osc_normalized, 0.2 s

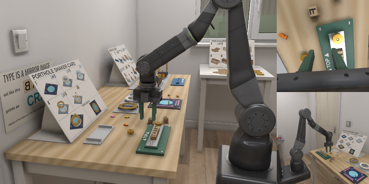R 458 -19 68, 0 -1 -100, -100 3 0, 40. Base. Camera 179 961 452, 30 -92 -26, -95 -31 -1

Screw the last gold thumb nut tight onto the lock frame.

[0.073, 0.038, 0.002, -0.005, 0.003, 0.565, 0.26, 0.000, 0.000, 0.000]
